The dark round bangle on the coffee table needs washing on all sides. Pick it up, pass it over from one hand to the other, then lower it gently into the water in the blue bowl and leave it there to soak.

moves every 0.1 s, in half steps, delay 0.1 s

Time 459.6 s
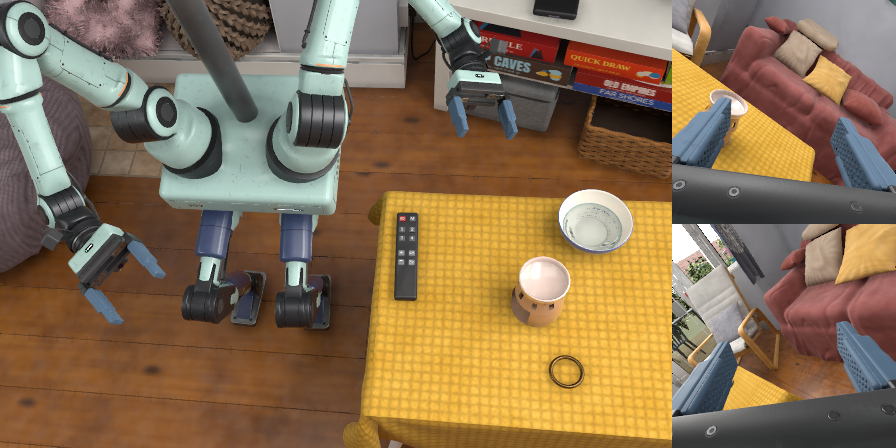C560 R393773374566507425429536440094e347714468 L544792461513507401408463485094e485734529

hold
L503502493503500501500
L505504482506498501500
L513510458511496502500
L524518431519492504500
L534526403528490506500
L540532383533488507500
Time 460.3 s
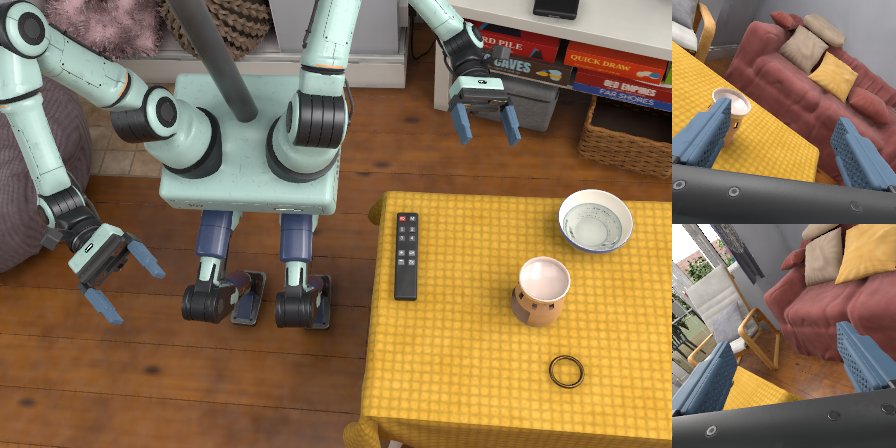C560 R393773374566507425428536440094e348714468 L547794454516514402409463480094e489731524

L543538369538486506500
L544542363540484507500
L543546361540484507500
L541550363542484508500
L539552364542484508500
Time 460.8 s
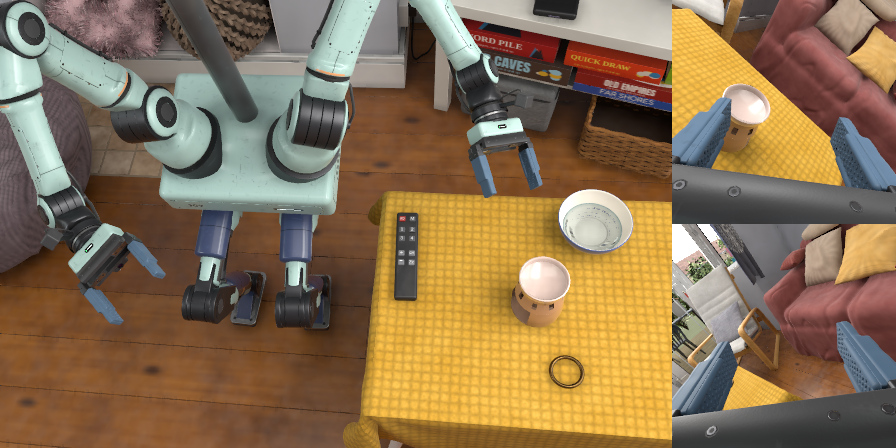C560 R393773374566507425428536440094e348714468 L555802427523539411413467463094e500724506

L540554365542484508500
L538556365540484507500
L536560366540484507470
L534562370540484507500
L531562376539484505500
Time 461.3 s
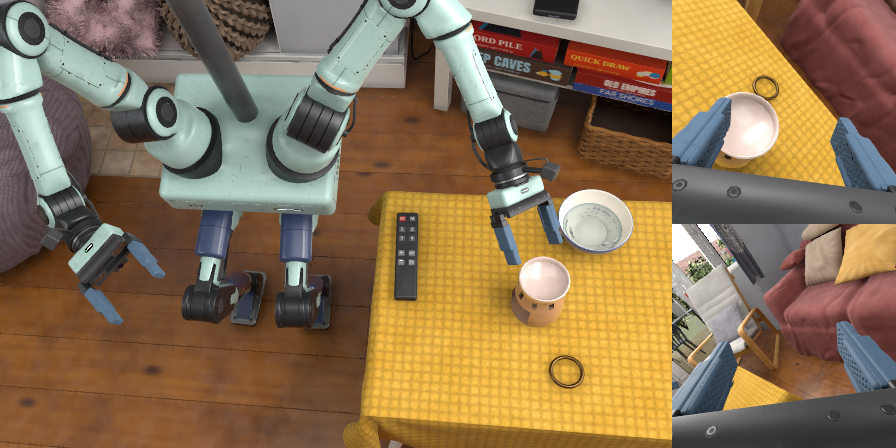C560 R393773374566507425428536440094e348714468 L563814401529563428420475446073e512723479

L529562380538484506500e567556403
L526568384537484505500e583584423
L523580389538484506500e590606422
L518592397539484505500
L511598404539486505500
